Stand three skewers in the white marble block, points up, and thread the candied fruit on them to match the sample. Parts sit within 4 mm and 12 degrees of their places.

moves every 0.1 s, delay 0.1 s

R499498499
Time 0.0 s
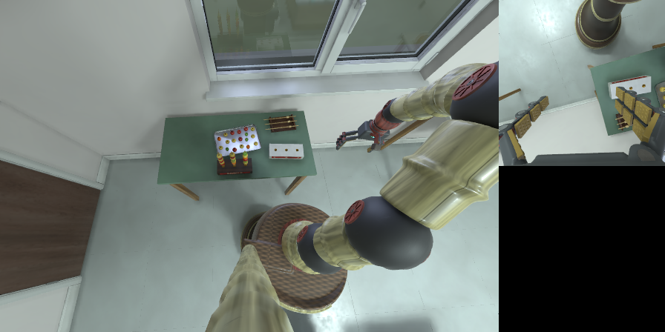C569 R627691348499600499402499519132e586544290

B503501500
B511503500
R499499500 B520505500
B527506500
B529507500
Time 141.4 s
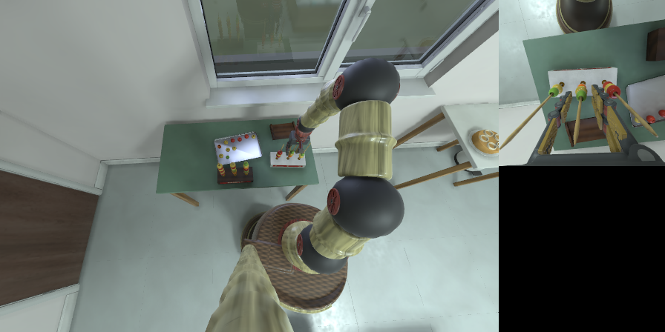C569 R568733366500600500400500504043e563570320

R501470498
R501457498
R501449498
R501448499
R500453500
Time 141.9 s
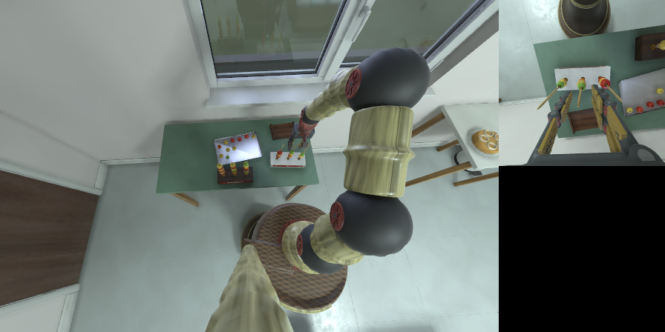C569 R568715366500600501400500504043e562558311

R498462502
R493470505499501500500
R484479510500502500500
R473485517500504500500
R463493523500507500500
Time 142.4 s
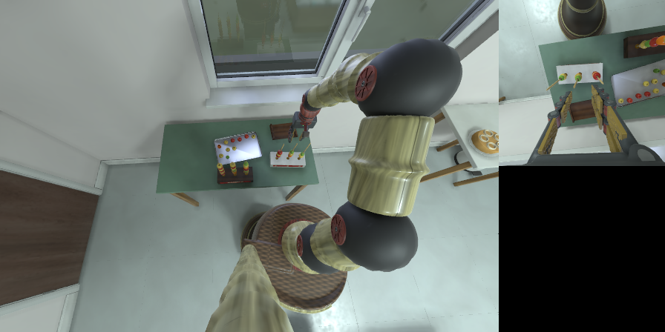C569 R563699369500600501400500506043e559549302

R456500529500509501500
R454510530500511501500
R454516529500512501500
R456521528500513501500
R457524527501513501500
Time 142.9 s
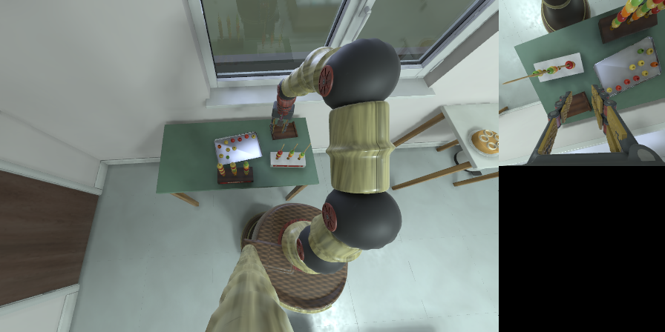C569 R541703384501600499403501523043e549555311

R459529526501513501500
R460532525501513501500
R462535524501513501500
R463536524502513501500
R466539522502513501500
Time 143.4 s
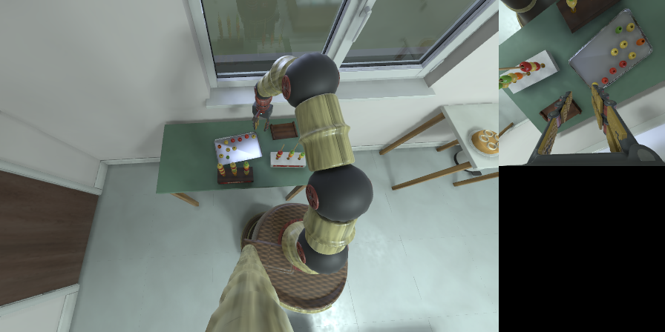C569 R521719397501600499411502545043e537571326

R468540521501512501500
R471541518501511501500
R475539517502509501500
R481537511502506501500
R487531508502503501500
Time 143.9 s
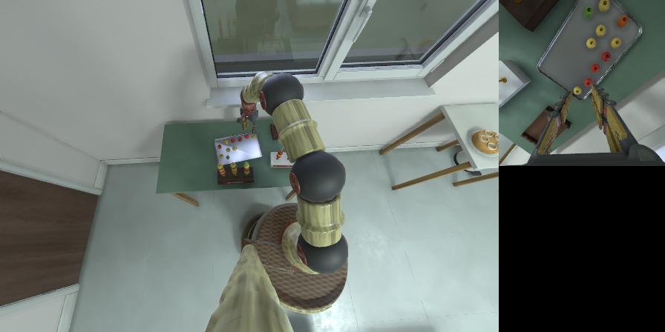C569 R506740407501600499421502561043e527593336

R493524505501502501500
R498517502
R500510500
R501504499
hold
